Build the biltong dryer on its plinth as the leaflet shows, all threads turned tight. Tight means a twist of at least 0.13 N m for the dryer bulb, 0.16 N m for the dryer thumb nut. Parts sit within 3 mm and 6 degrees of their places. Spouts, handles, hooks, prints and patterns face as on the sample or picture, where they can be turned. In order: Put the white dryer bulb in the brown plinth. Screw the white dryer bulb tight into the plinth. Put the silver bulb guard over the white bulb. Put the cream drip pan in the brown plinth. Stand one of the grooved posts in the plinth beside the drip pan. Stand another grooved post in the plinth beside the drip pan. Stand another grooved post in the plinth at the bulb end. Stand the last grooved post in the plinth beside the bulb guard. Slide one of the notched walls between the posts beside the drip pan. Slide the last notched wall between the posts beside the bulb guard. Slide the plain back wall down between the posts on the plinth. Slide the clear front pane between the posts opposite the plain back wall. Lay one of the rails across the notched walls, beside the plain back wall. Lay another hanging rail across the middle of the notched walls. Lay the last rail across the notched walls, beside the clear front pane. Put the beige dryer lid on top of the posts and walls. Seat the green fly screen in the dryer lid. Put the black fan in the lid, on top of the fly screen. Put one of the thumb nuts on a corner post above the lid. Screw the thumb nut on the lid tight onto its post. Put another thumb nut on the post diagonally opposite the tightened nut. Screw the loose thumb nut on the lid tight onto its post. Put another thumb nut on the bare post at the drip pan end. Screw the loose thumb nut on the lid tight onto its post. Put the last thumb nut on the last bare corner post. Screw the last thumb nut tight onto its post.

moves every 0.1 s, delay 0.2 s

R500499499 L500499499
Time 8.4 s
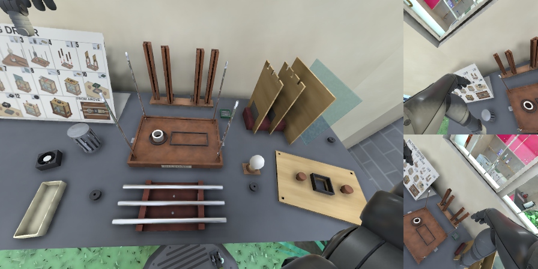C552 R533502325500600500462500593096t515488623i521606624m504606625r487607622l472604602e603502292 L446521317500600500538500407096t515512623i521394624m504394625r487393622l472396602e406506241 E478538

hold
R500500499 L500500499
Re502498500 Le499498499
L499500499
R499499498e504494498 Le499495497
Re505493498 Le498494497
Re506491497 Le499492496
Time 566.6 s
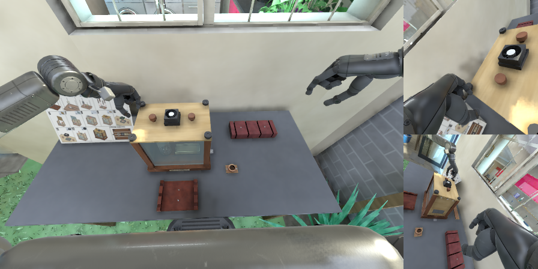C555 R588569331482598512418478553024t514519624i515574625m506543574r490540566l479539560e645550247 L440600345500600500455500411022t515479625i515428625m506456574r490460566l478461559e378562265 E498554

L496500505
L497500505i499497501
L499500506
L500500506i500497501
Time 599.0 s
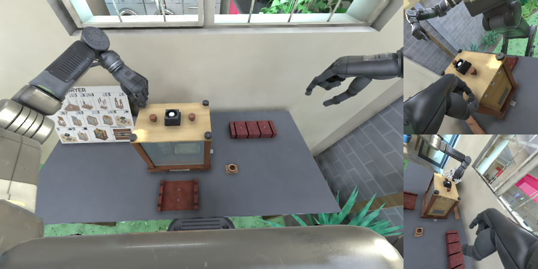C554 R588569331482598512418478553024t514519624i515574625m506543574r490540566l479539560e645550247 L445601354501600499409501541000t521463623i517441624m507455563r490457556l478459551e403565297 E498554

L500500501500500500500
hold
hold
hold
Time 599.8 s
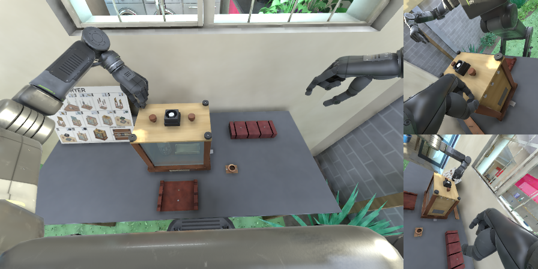C554 R588569331482598512418478553024t514519624i515574625m506543574r490540566l479539560e645550247 L445601353501600498410502544000t522462623i516442624m507455563r490457556l478459551e403565296 E498554

L500499500500500500500
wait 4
Lt496485494i503515494
Lt495497498i501504498m500501504r500501504l501501502
Lt493512501i499490501m500503506r500504505l501502506
Lt493518502i498484502m499501510r500502509l500502505
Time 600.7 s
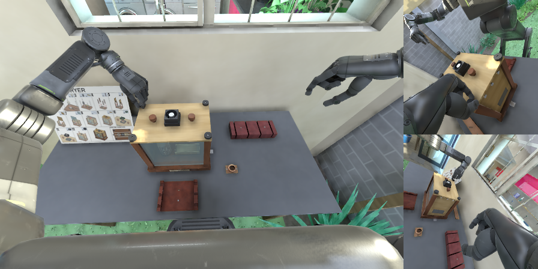C555 R588569331482598512418478553024t514519624i515574625m506543574r490540566l479539560e645550246 L445601353502600498410502544000t522462623i517443624m507455563r490457556l478459551e403565296 E498554

Lt493519502i498483502r500501506l500501503
L499500500t493516501i499491501r500500504l500500502
Lt498506500m500500502r500500502
Lt500499500l500500502
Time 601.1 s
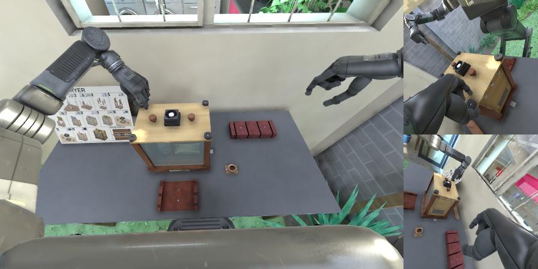C555 R588569331482598512418478553024t514519624i515574625m506543574r490540566l479539560e645550246 L445601353502600498410502544023t515480625i515426626m506456573r490460565l478461556e403565296 E498554

Li500501500
Lt501497500l500500502
hold
Ll501500501
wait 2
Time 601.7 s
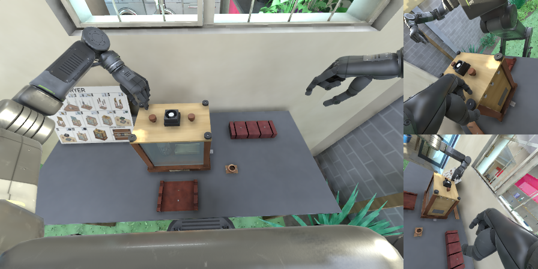C555 R588569331482598512418478553024t514519624i515574625m506543574r490540566l479539560e645550246 L445601353501600498410502544024t514480625i515426626m506457574r490460566l479461559e403565296 E498554

L500491503502498501500
L499483506502497501500
L495480501501495500500
L489481493500492499500
L480484487501488498500
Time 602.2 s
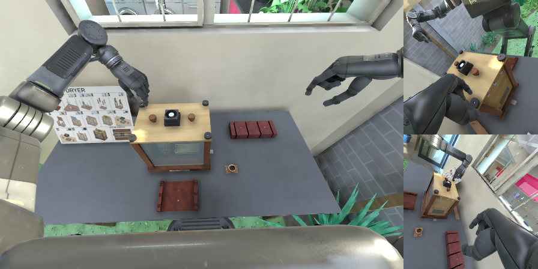C555 R588569331482598512418478553024t514519624i515574625m506543574r490540566l479539560e645550246 L445596354500600500409500541024t515480624i515426626m506457574r490460566l479461560e403563296 E498554

L474488483501485497500
L472490481501484496500
L472489481501483496500
L473489482500483496500e471496463
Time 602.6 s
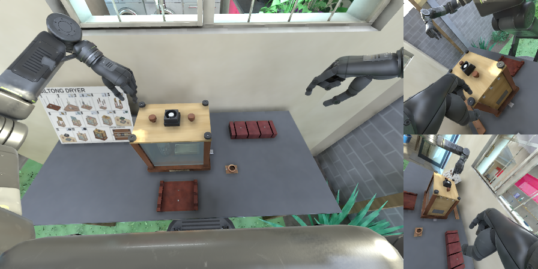C555 R588569331482598512418478553024t514519624i515574625m506543574r490540566l479539560e645550246 L436590349503600501403503522024t515480624i515426626m506457574r490460566l479461560e394563288 E498554

L473490482500482496500
L473489482501482496500
L473489482501483496500
L472490482500483497500
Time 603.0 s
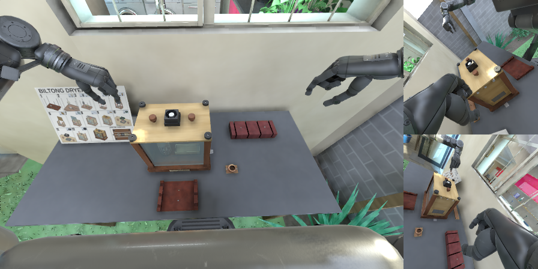C555 R588569331482598512418478553024t514519624i515574625m506543574r490540566l479539560e645550246 L425586341508600504400509496024t515480624i515426626m506457574r490460566l479461560e381562272 E498554

L472490482500483497500
L473490482501483496500
L473490482501482496500
L474490482500483497500
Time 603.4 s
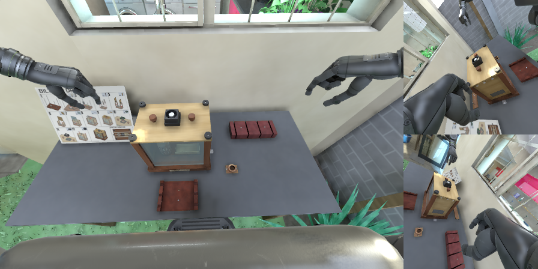C554 R588569331482598512418478553024t514519624i515574625m506543574r490540566l479539560e645550247 L413581333512599508406514470024t515480624i515426626m506457574r490460566l479461560e374559255 E498554

L475490483500484497500
L479491486501486497500
L483493489501489498500
L488496493500492498500
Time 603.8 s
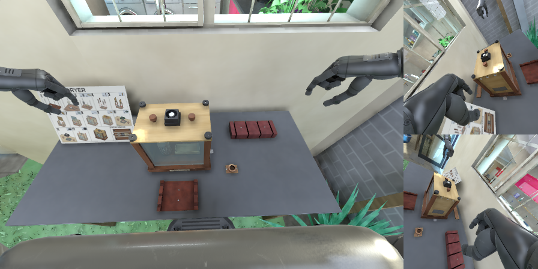C554 R588569331482598512418478553024t514519624i515574625m506543574r490540566l479539560e645550247 L402577325514598513417519447024t515480624i515426626m506457574r490460566l479461560e370553237 E498554

L492497496500495499500
L496498498500497500500
hold
hold
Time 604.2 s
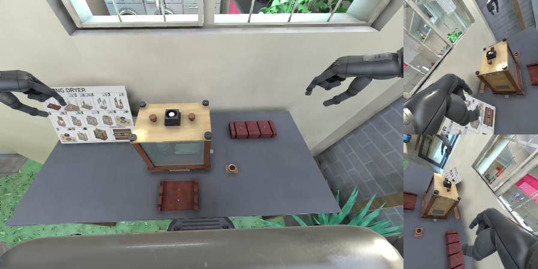C554 R588569331482598512418478553024t514519624i515574625m506543574r490540566l479539560e645550247 L397575322515598515424521439024t515480624i515426626m506457574r490460566l479461560e370549228 E498554

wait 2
L501500502
hold
L501499502
hold
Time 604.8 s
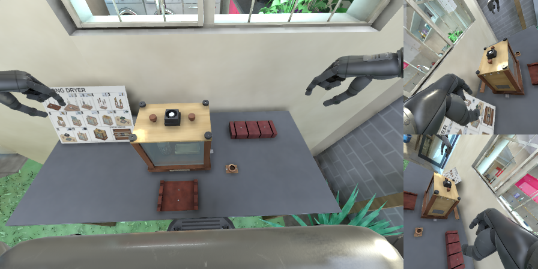C554 R588569331482598512418478553024t514519624i515574625m506543574r490540566l479539560e645550247 L398576322514598515424521438024t515480624i515426626m506457574r490460566l479461560e370548227 E498554

hold
hold
hold
hold
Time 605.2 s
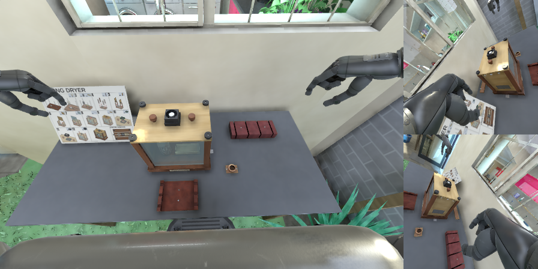C554 R588569331482598512418478553024t514519624i515574625m506543574r490540566l479539560e645550247 L398575322515598515424521438024t515480624i515426626m506457574r490460566l479461560e370549228 E498554

hold
hold
hold
hold
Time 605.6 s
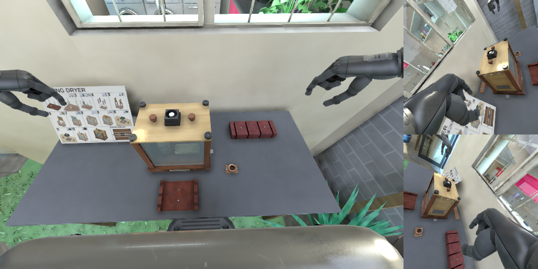C554 R588569331482598512418478553024t514519624i515574625m506543574r490540566l479539560e645550247 L398575322515598515424521438024t515480624i515426626m506457574r490460566l479461560e370549228 E498554

hold
hold
hold
hold
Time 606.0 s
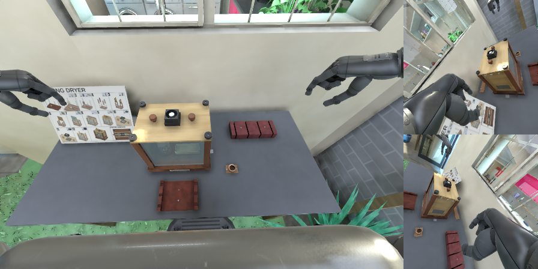C554 R588569331482598512418478553024t514519624i515574625m506543574r490540566l479539560e645550247 L398575322515598515424521438024t515480624i515426626m506457574r490460566l479461560e370549228 E498554

done
